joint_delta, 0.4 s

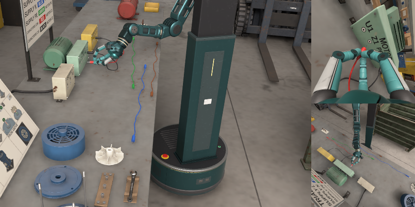R joints -103 23 79 14 -58 73, -18 603 65, 29 79 -54, 91 -4 42, 3, tips 0 -14 152, 2 1 148, -11 7 152. Torso joints 713. Base. Camera -1762 945 815, 81 -32 -49, -34 -94 5

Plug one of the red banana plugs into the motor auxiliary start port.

R504519462495522509497t500508496i499499499m511494494
